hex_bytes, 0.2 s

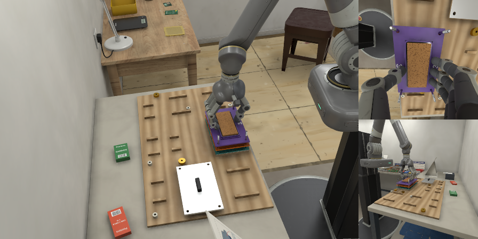R 113 869 1016, -6 100 -1, -99 -6 -13, 60, tips 0 -43 176, 30 41 178, 0 41 178, -30 41 178. Base. Camera 966, -4 65 76, 100 7 0

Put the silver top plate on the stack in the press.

80080080080080080092B80080080080080080080080080080080E800800800800
